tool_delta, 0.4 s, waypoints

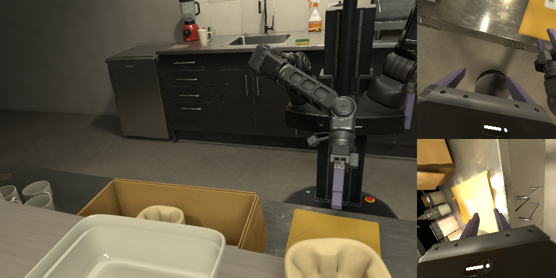R 272 567 710, -26 71 -66, 26 71 65, 40. L 535 403 782, 0 100 0, -93 0 38, 110. Camera 1433, -5 43 90, 99 11 0

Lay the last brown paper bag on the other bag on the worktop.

R499474429500500500500 L500500500500500500500
